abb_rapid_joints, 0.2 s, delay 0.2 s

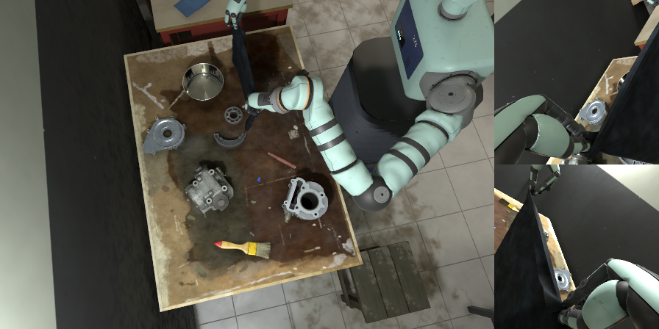R joints 61 28 -4 93 91 -112 25, 601 -133 278, 12 13 -98, 67 72 18, 0, tips 13 26 104, 18 37 104, 3 36 104. L joints 75 60 -44 111 87 -94 79, 566 152 282, 9 -6 -99, -97 22 -10, 0, tips 12 -35 105, 18 -43 106, 4 -39 106. Torso joints 210. Base. Camera 633 538 1145, -3 -26 -97, -100 10 1
T_ROB_R: MoveAbsJ [61.1,28.0,-4.2,93.3,90.7,-111.6,25.4], vmax, fine, tool0;
T_ROB_R: g_MoveTo 0.0;
T_ROB_R: Set_thumb [12.8,25.8,103.9];
T_ROB_R: Set_index [17.8,36.9,103.7];
T_ROB_R: Set_middle [2.9,36.1,103.6];
T_ROB_L: MoveAbsJ [75.3,60.1,-44.1,110.7,86.8,-93.8,78.8], vmax, fine, tool0;
T_ROB_L: g_MoveTo 0.0;
T_ROB_L: Set_thumb [12.5,-34.7,105.0];
T_ROB_L: Set_index [18.3,-43.2,105.9];
T_ROB_L: Set_middle [3.5,-39.4,105.6];
Set_torso [210.1];
Set_base [0.0,0.0,0.0];

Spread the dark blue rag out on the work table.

T_ROB_R: MoveAbsJ [61.1,28.0,-4.2,93.3,90.8,-111.7,25.4], vmax, fine, tool0;
T_ROB_R: Set_thumb [15.4,51.6,93.4];
T_ROB_R: Set_index [15.1,21.9,94.8];
T_ROB_R: Set_middle [4.9,29.6,99.5];
T_ROB_L: MoveAbsJ [82.6,58.6,-51.2,109.2,91.0,-107.2,102.3], vmax, fine, tool0;
T_ROB_L: Set_thumb [16.5,-63.9,90.3];
T_ROB_L: Set_index [15.3,-23.3,96.2];
T_ROB_L: Set_middle [4.5,-29.4,99.9];
Set_base [0.0,-0.1,0.0];
